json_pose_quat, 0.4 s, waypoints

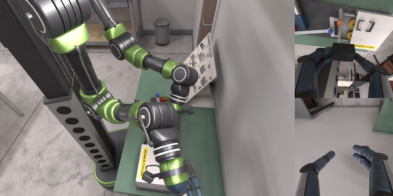R 313 -625 396, 32 -54 -78, 30 84 -46, 45, tips 0 -31 145, 12 31 147, -12 30 146. L 314 -288 245, -33 10 -94, -28 -96 -1, 50, tips 0 31 145, 12 -36 147, -12 -36 147. Base. Camera 224 -687 901, 6 64 -76, 98 -18 -8
{"right": {"position": [0.313, -0.625, 0.396], "rotation": [0.198, 0.103, 0.938, -0.265], "gripper": 0.045, "thumb": [0.000, -0.031, 0.145], "index": [0.012, 0.031, 0.147], "middle": [-0.012, 0.030, 0.146]}, "left": {"position": [0.314, -0.288, 0.245], "rotation": [0.028, -0.974, 0.140, 0.174], "gripper": 0.050, "thumb": [0.000, 0.031, 0.145], "index": [0.012, -0.036, 0.147], "middle": [-0.012, -0.036, 0.147]}, "base": [0.000, 0.000, 0.000]}

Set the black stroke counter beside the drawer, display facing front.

{"right": {"position": [0.311, -0.627, 0.397], "rotation": [0.197, 0.104, 0.938, -0.267], "index": [0.012, 0.031, 0.146], "middle": [-0.012, 0.031, 0.146]}, "left": {"position": [0.321, -0.373, 0.286], "rotation": [0.028, -0.972, 0.159, 0.172], "gripper": 0.035, "thumb": [0.000, 0.008, 0.137], "index": [0.012, -0.015, 0.142], "middle": [-0.012, -0.014, 0.142]}}
